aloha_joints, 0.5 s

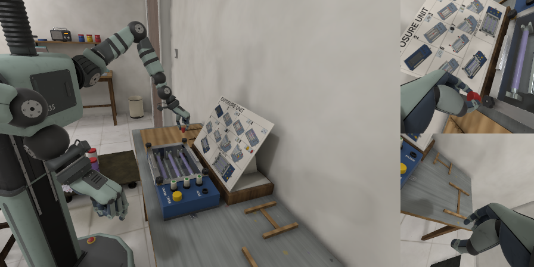R joints 134 55 38 134 50 28 -22, 439 -245 1012, 0 0 -100, 100 0 0, 23, tips 13 15 105, 13 64 106, 6 37 63, -8 34 55. L joints 146 44 -21 119 -7 16 -49, 438 398 956, 0 1 -100, -100 -1 0, 7, tips 13 -26 105, 13 -54 105, 5 -38 52, -9 -36 47. Torso joints 809. Base. Camera 684 -552 1376, -15 90 -42, 98 18 4
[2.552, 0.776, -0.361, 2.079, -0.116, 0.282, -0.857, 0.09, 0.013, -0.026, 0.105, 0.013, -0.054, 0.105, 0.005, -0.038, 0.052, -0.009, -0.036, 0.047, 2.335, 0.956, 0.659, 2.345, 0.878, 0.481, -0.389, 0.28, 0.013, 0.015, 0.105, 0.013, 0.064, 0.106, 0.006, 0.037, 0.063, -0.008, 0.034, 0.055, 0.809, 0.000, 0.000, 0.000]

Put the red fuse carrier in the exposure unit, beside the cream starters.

[2.350, 0.494, 0.028, 2.082, 0.109, 0.402, -0.438, 0.00, 0.015, -0.041, 0.100, 0.015, -0.039, 0.101, 0.005, -0.038, 0.053, -0.009, -0.035, 0.047, 2.336, 0.958, 0.658, 2.347, 0.879, 0.481, -0.390, 0.29, 0.013, 0.015, 0.105, 0.013, 0.064, 0.106, 0.006, 0.037, 0.062, -0.008, 0.034, 0.055, 0.809, 0.000, 0.000, 0.000]
